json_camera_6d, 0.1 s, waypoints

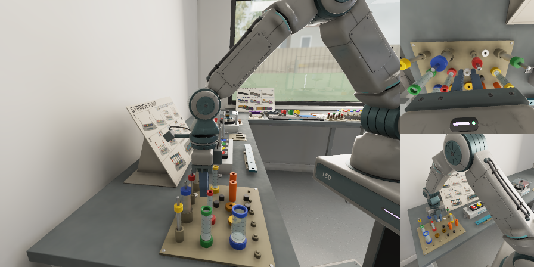R 10 146 502, 1 96 26, 10 -26 96, 17. Camera 338, -1 -96 -26
{"arm": {"position": [0.010, 0.146, 0.502], "rotation": [-0.995, -0.011, 0.097, 0.097, -0.264, 0.960], "gripper": 0.017}}

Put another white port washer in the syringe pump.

{"arm": {"position": [0.020, 0.072, 0.522], "rotation": [-0.995, -0.013, 0.097, 0.097, -0.271, 0.958], "gripper": 0.000}}
